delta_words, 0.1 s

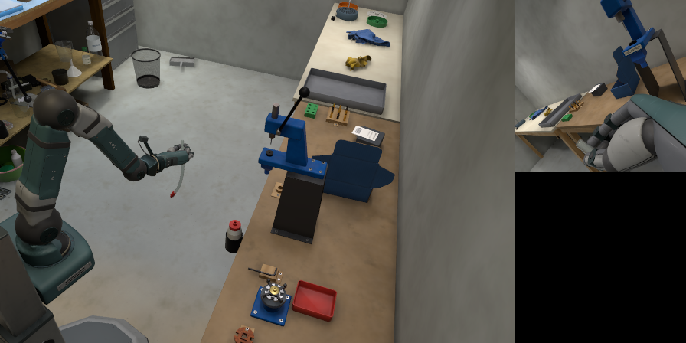R -192 929 1168, 5 28 96, 100 5 -6, 5, tips 14 36 125, 22 55 126, 4 58 126. Base. Camera 1169, 6 66 75, 100 -9 0

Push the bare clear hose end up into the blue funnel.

R right 58 down 17 near 14 tipaway 4 cw 6 close 5t502523491i499486494m501491496 B500500500
